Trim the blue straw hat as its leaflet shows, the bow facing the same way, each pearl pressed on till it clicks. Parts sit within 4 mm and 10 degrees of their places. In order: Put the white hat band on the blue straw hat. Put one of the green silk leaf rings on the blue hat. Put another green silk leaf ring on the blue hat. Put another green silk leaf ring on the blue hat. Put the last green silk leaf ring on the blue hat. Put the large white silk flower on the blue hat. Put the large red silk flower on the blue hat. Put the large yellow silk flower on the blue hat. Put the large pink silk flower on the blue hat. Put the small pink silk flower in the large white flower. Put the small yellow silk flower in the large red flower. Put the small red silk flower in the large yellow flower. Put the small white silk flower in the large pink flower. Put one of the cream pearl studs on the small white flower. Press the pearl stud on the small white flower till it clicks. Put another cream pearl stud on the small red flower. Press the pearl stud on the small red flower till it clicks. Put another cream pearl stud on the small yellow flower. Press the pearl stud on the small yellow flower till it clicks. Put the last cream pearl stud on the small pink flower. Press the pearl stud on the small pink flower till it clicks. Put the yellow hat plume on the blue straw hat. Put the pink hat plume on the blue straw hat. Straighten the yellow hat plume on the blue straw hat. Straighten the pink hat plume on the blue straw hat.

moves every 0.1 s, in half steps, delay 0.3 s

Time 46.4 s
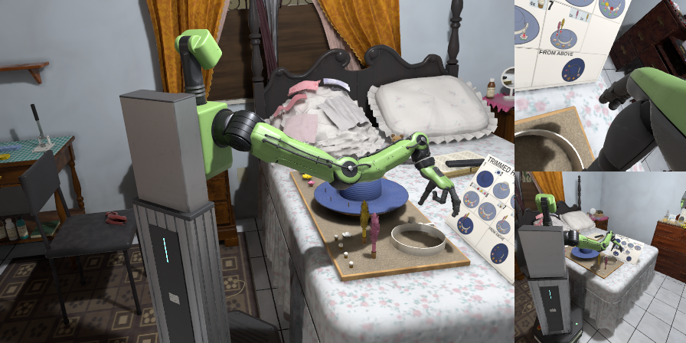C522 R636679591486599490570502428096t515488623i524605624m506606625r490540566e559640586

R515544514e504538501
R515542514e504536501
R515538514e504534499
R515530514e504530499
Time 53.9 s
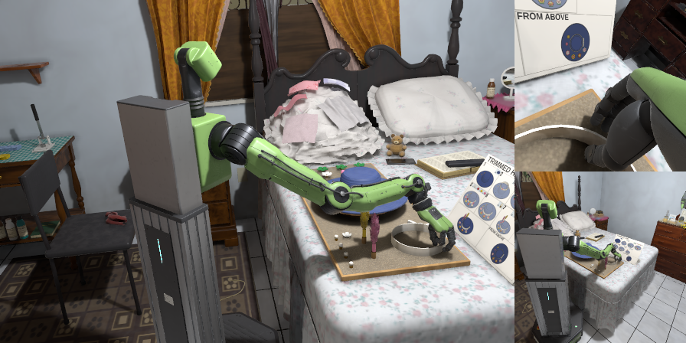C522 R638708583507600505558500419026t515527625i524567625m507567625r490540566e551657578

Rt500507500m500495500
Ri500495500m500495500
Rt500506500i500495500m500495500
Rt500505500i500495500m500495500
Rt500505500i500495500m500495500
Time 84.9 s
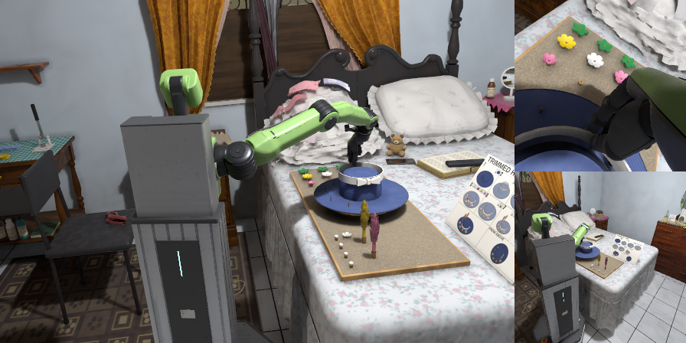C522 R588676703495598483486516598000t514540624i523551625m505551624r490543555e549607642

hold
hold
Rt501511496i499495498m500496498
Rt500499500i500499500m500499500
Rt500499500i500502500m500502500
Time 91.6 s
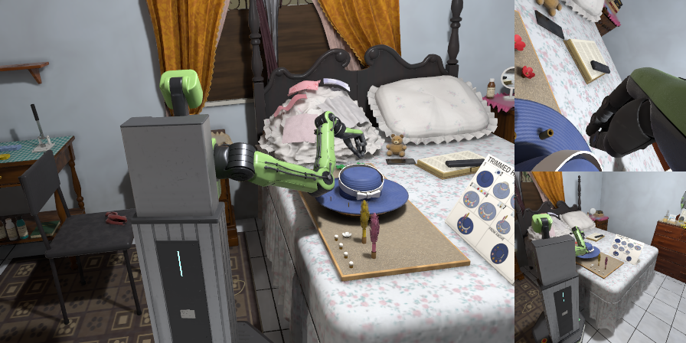C522 R594666701535591479577484561000t515543624i524551625m506551625r490541560e544667639

R496526516498504501500
hold
hold
hold
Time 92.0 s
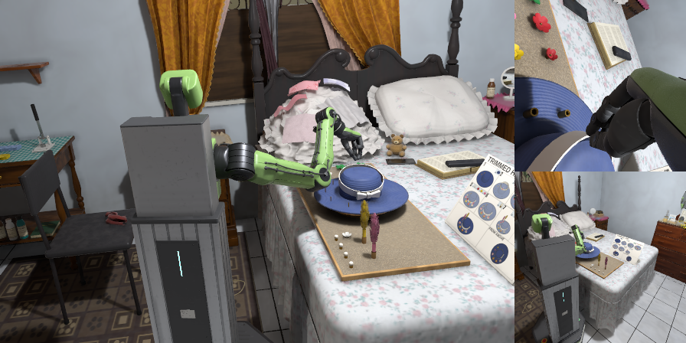C522 R590669699526591468578500563000t515543624i524551625m506551625r490541560e542667643

R499508522498498500500
R500518527
R499524531500496500500
R497522532
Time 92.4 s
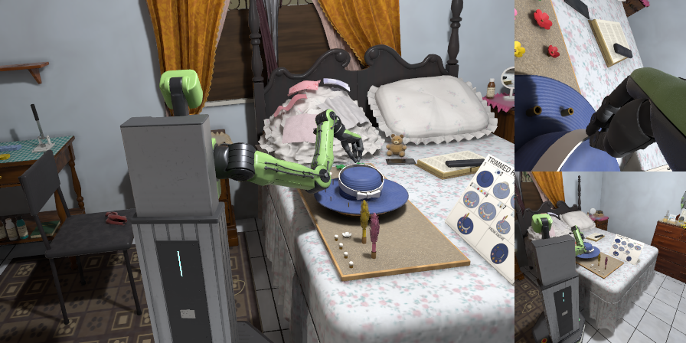C522 R590671699525591468579500562000t515543624i524551625m506551625r490541560e542667643

R495522532500496498500
R495524530
R496524528498496500500
R496524528
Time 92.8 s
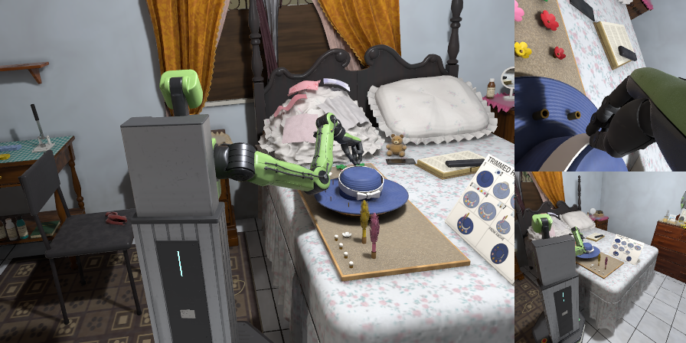C522 R590675701526592469577500564000t515543624i524551625m506551625r490541560e541669643

R494526527
R494528525500498498500
R497528522
R497528522
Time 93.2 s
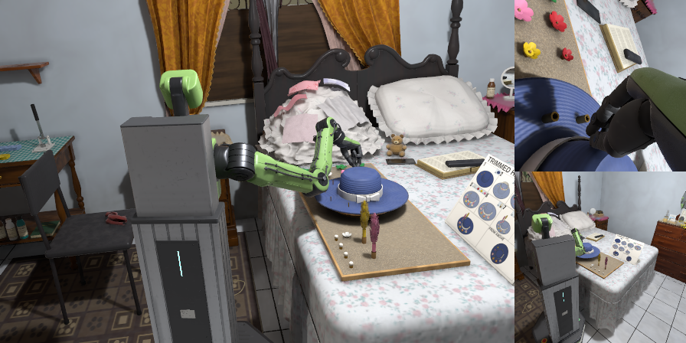C522 R590680703526591469575500566000t515543624i524551625m506551625r490541560e540671643

R497526522
R495528519
R495528519
R495526519
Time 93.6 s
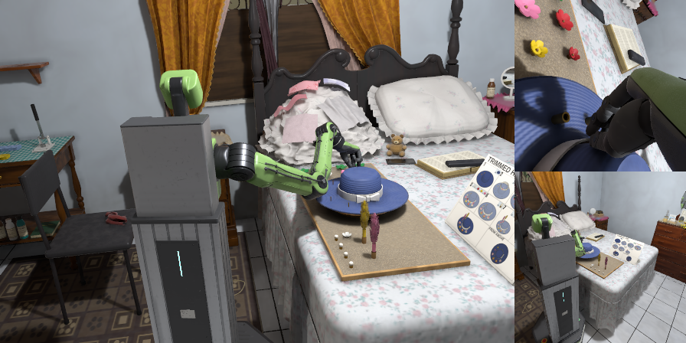C522 R590685704527591470575500567000t515543624i524551625m506551625r490541560e539673642

R495516519
R495504519498500500500
R496486526498498500500t501504499i499497499
R495464532500494500500t501503499
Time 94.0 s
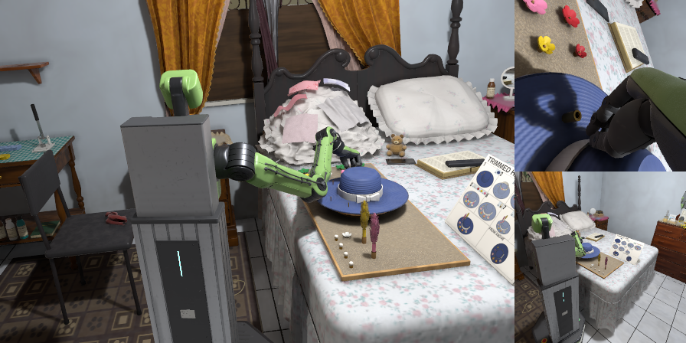C522 R590690704527591470575500567000t515543624i524551625m506551625r490541560e538675640

R495448532500494500500
R494446527498494500500
R497464522
R497486520
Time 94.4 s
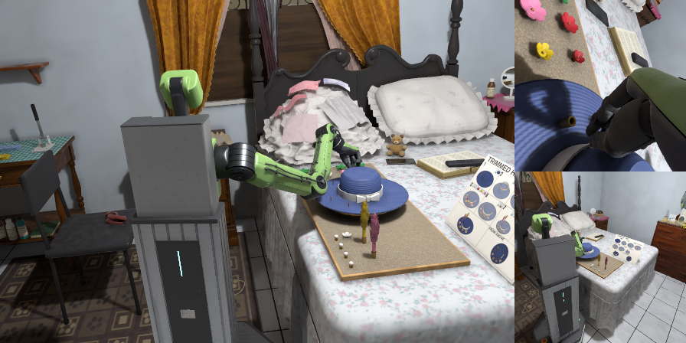C522 R590685706528591471573500569000t515543624i524551625m506551625r490541560e538673642

hold
hold
R473492529500494500500
R445484541502488500500
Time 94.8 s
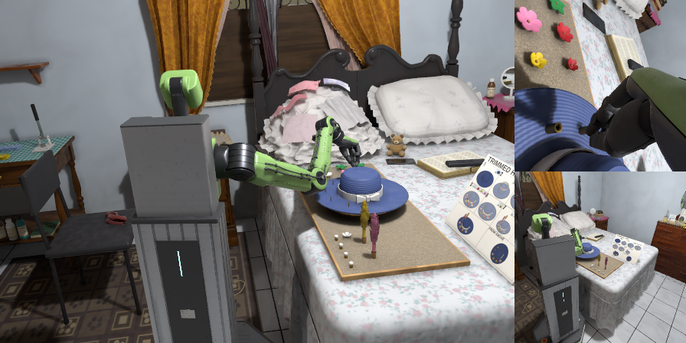C522 R589679707528591471571500570000t515543624i524551625m506551625r490541560e538670645

R420476553503482503500
R407474556505482505500
R399470561510486511500
R399470561513490513500
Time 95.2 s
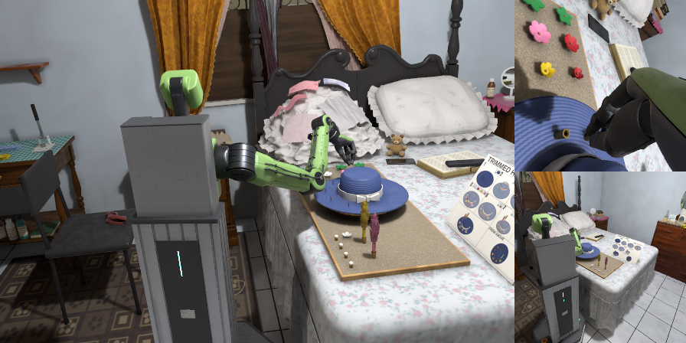C522 R583677710530592474567500574000t515543624i524551625m506551625r490541560e537671647

R399468561514496518500
R400470559516500520500
R400468559519504523500
R402470559521506523500
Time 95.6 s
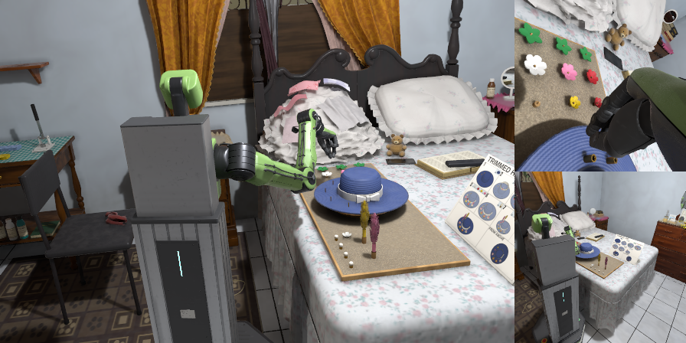C522 R564671720525595484559498580000t515543624i524551625m506551625r490541560e529672654

R400470559523508526500
R400470559523510526500
R400470557523508526500
R401472555523506524500
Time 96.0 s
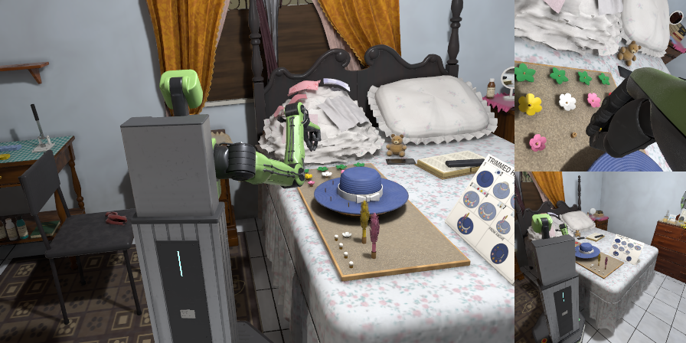C522 R545665730509600497562497578000t515543624i524551625m506551625r490541560e520671663

R401472555524502522500
R398472556522498522500
R398470556518494519500
R401472555515490516500
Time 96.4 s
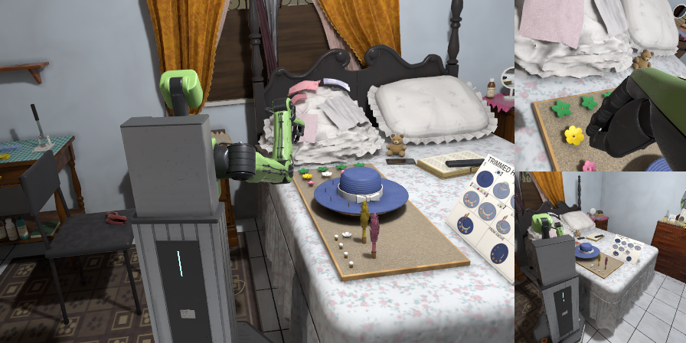C522 R525658741491599514567495575000t515543624i524551625m506551625r490541560e510669670

R403474555511486513500
R405474554508484510500
R415476548504484507500
R434482538503486505500
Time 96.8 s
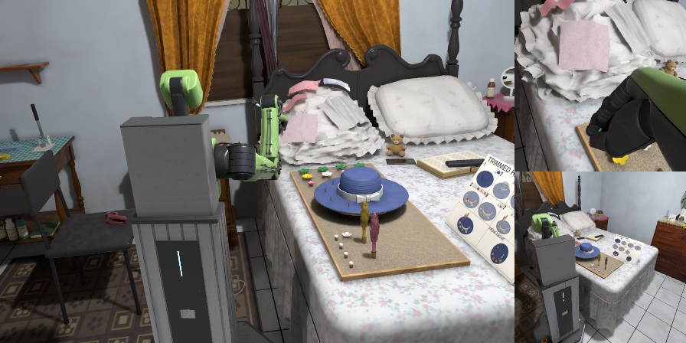C522 R506652752478594525563494577000t515543624i524551625m506551625r490541560e498667676

R462490524
R485500511502496500500
hold
hold
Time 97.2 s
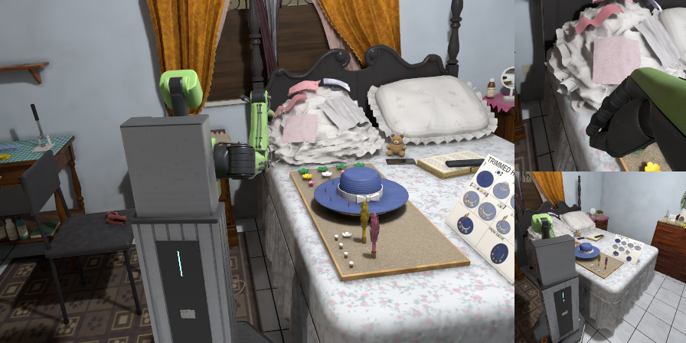C522 R490647761471592525555494583000t515543624i524551625m506551625r490541560e488661681

R499502504
hold
R501504506
R502504509
R504504509
R503504507
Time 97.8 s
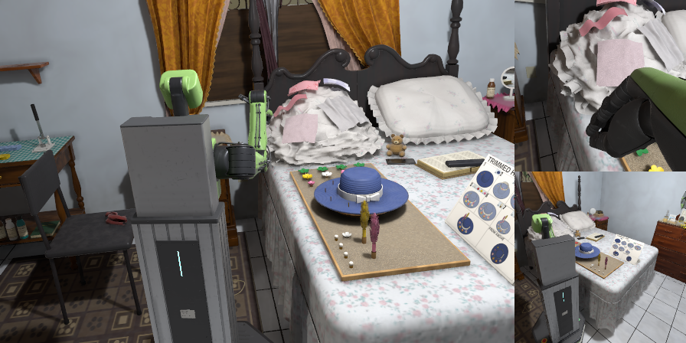C522 R489647761471592526554494584000t515543624i524551625m506551625r490541560e487660681

hold
hold
Rt500502500i500501501m500498499
Rt500490503i501514504m499493493r500500501
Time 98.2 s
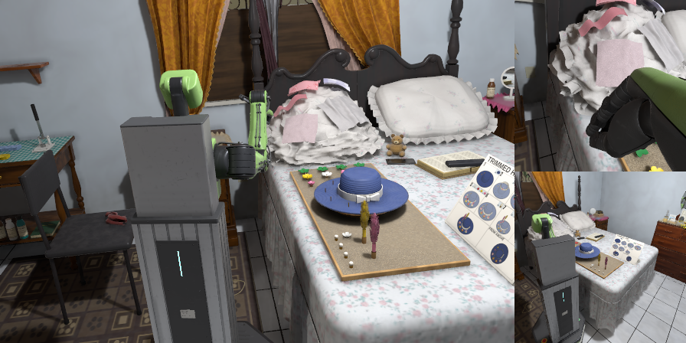C522 R490647762471592526554494584000t515543624i524551625m506551625r490541560e487660681

Rt500473504i499533504m498487475r500500502
Rt498463502i493547499m499489459r500499504
Rt500461498i493535497m500498461r500499505
Rt501469496i495522496m502504477
Rt501480496i496511496
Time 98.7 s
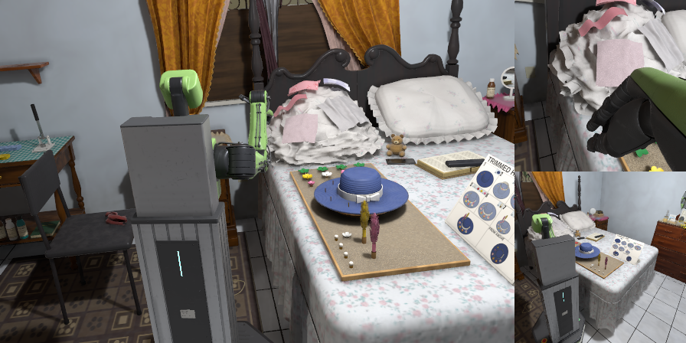C522 R490647762471592526554494584006t515533627i525565629m505543616r490541561e487660681

Rm501502497
Rm500502497
hold
R501494504e500492498
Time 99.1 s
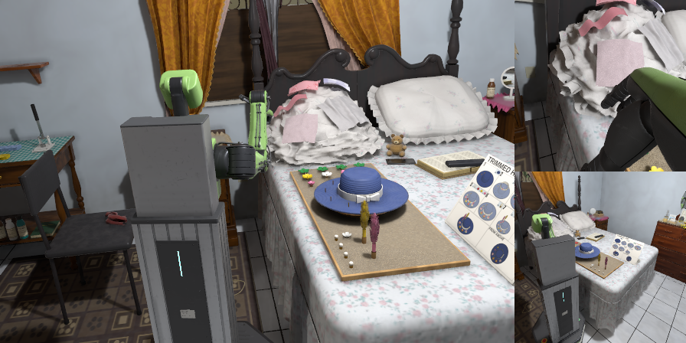C522 R490647762471592526554494584065t515492624i518602625m506542577r490540566e487660681

R501478504e500476498
R499466504e500464498
R500468502e500466498
R499478504e500478498
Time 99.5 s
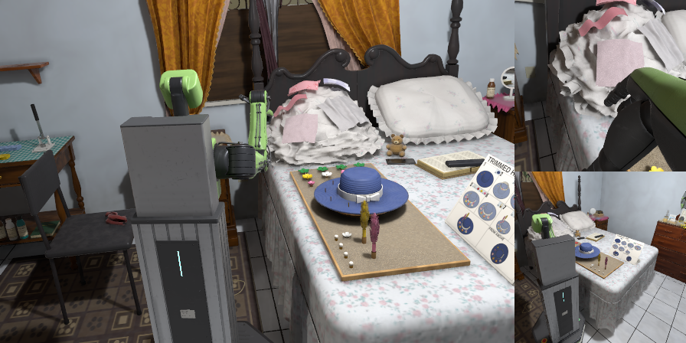C522 R490647762471592526554494584071t515488623i515605623m506543574r490540566e487659681

hold
hold
hold
hold
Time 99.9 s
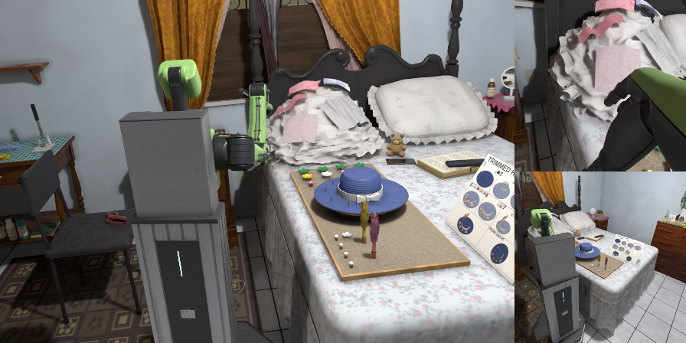C522 R490640762471592526554494584071t515488623i515605623m506543574r490540566e487652681

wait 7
B500500498
B500500495
B500500490
B500500485
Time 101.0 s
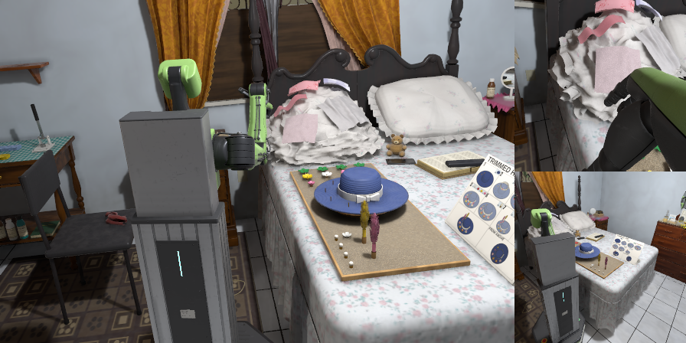C522 R490639762471592526554494584071t515488623i515605623m506543574r490540566e487652681

B500500480
B500500476
R501504502 B500500472
B500500468
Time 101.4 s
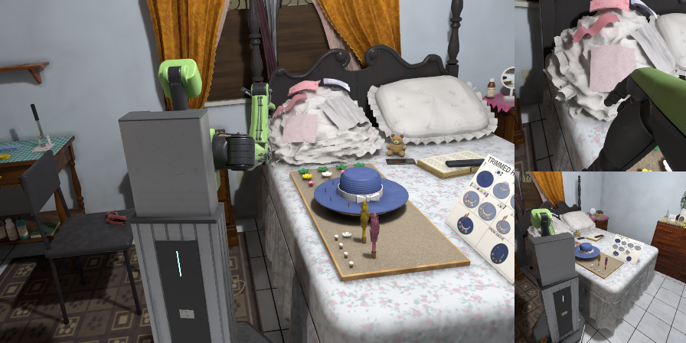C522 R494639760472592526556494582071t515488623i515605623m506543574r490540566e489652680

B500500463
R501502504 B500500459
R501502504500500500500 B500500455
B500500451
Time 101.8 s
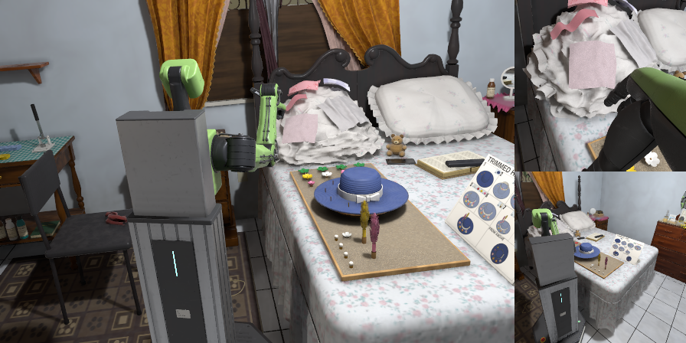C522 R507640755474592528563494578071t515488623i515605623m506543574r490540566e496652675

R501502502 B500500448
B500500444
B499500440
B499500437
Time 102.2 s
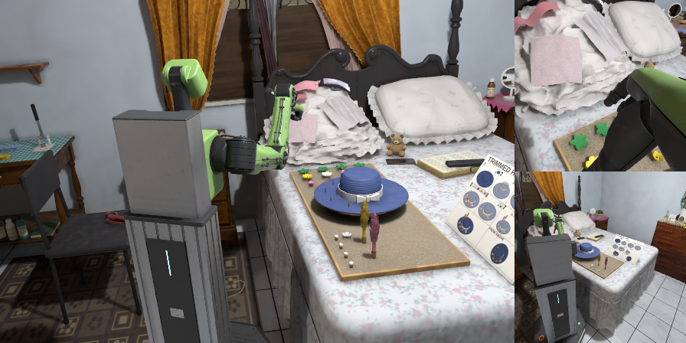C522 R527639744478592531572494569071t515488623i515605623m506543574r490540566e506652666

B500500434
B500500431
R503504505 B500500427
B500500424
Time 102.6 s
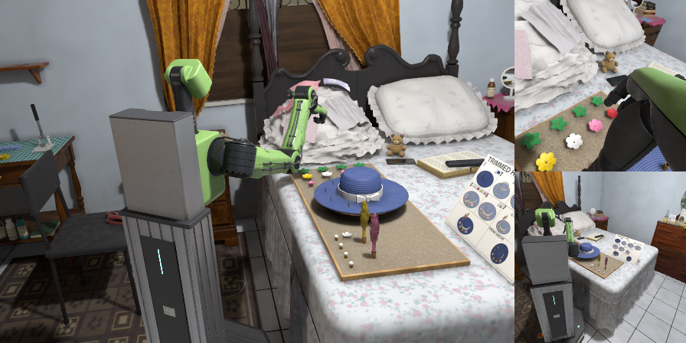C522 R552639726484592535583494556071t515488623i515605623m506543574r490540566e518652653

B500500422
B500501419
B500501418
R465486518499502498500 B500501415
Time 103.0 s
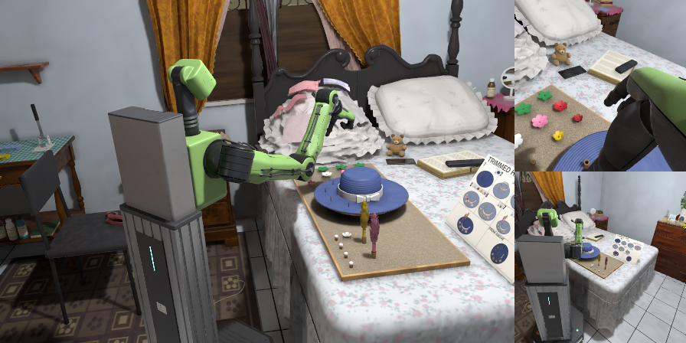C522 R578640699491592537592494538071t515488623i515605623m506543574r490540566e529652634

B499501414
B499500412
B500500410
B500500409
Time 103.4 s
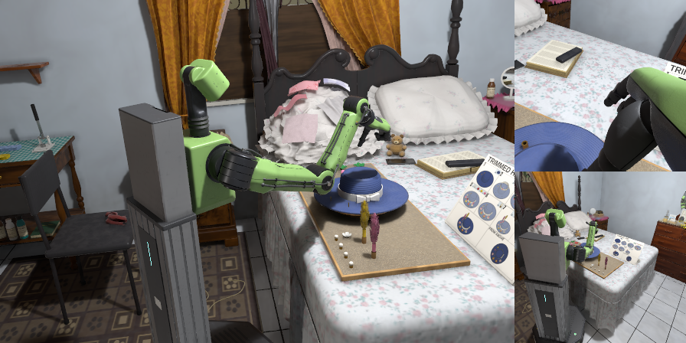C522 R602640659499592539599494516071t515488623i515605623m506543574r490540566e537653610

B500501408
B500501407
B500501406
B500501406
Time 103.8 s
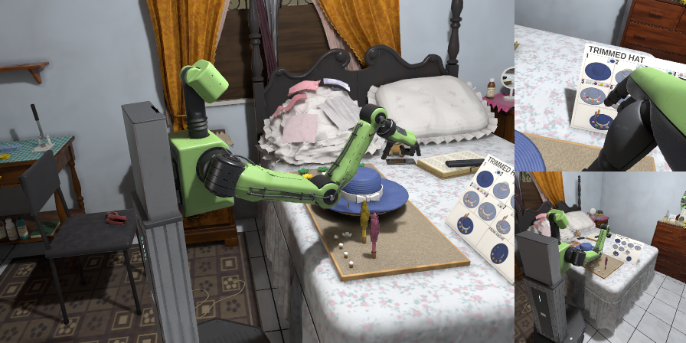C522 R614640613508592538599495491071t515488623i515605623m506543574r490540566e539652583

B500501407
B500501407
B500501407
R502502535 B500501407
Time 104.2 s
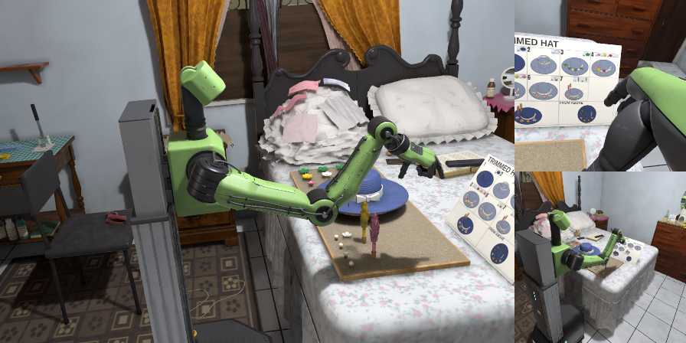C522 R614640565518592534593495465071t515488623i515605623m506543574r490540566e533652555

B500501408
B501501409
B501501410
B500501411
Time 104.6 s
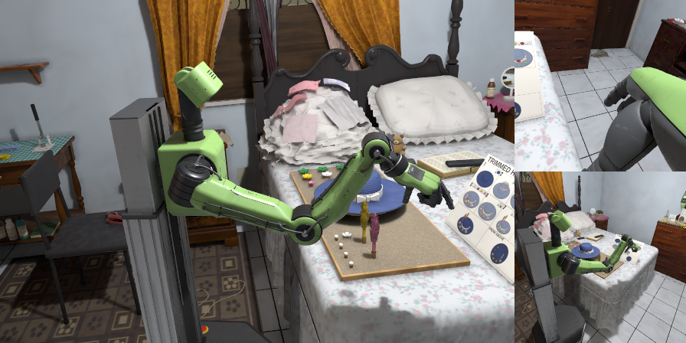C522 R601640518527592528581495442071t515488623i515605623m506543574r490540566e521652530

B500501413
B500501416
B501501418
B501501419
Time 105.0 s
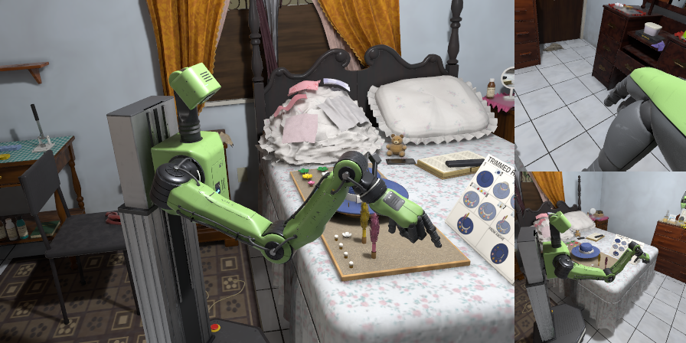C522 R577640478533592521563495423071t515488623i515605623m506543574r490540566e502652509

B501501422
B500501423
B500501427
R475492500 B500501430
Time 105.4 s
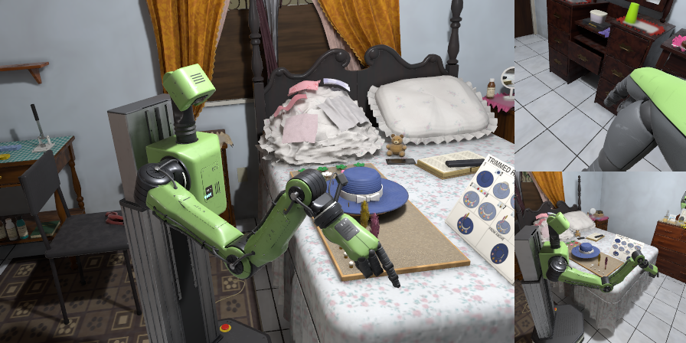C522 R548640447537592512544495410071t515488623i515605623m506543574r490540566e482652495

B500501433
B501501437
B501501441
B501501443
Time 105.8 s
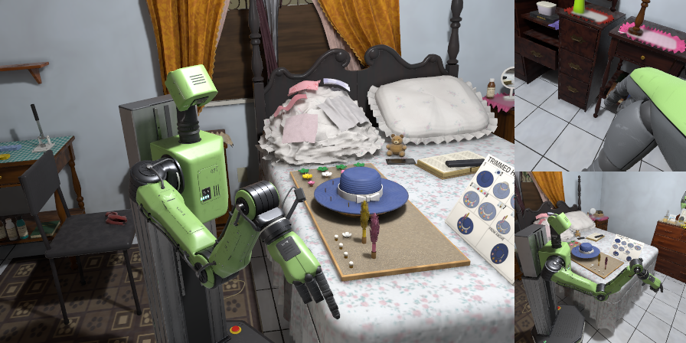C522 R517639428538592503523494403071t515488623i515605623m506543574r490540566e460653487

B501501447
R501500504 B501501451
B501501455
B501501459
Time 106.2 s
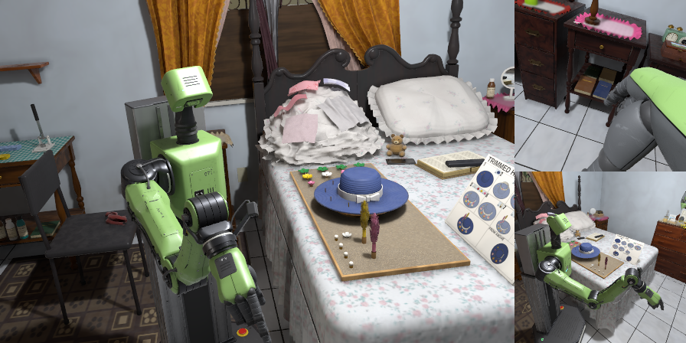C522 R489640416538592497506494400071t515488623i515605623m506543574r490540566e442653484

B501501463
R500500502 B500501467
B500501472
B500501477
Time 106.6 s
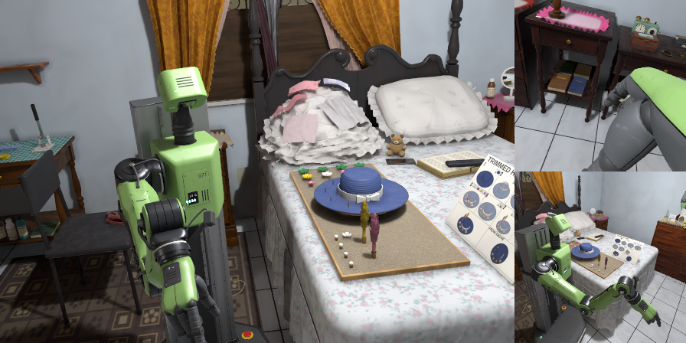C522 R466640410537592492493494400071t515488623i515605623m506543574r490540566e429653483

B501501481
R500502502 B501501485
R501502502500498500500 B501501490
B500501495
